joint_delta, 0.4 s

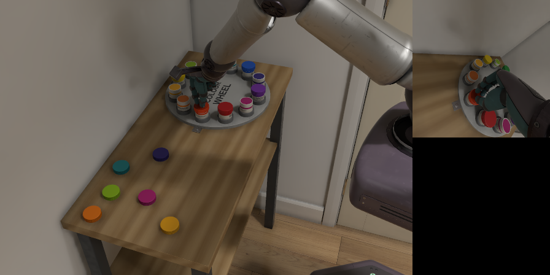R joints -28 55 -36 97 22 6 27, 623 -40 71, 0 0 -100, 82 -57 0, 4, tips 15 38 124, 23 57 125, 6 57 125, -10 40 66, -21 39 59. Torso joints 701. Base. Camera 11 785 848, 44 -60 -66, -83 -56 -4

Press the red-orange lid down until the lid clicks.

R509524513492505483504505t500496500i500501500m500501500r500500501l500500500
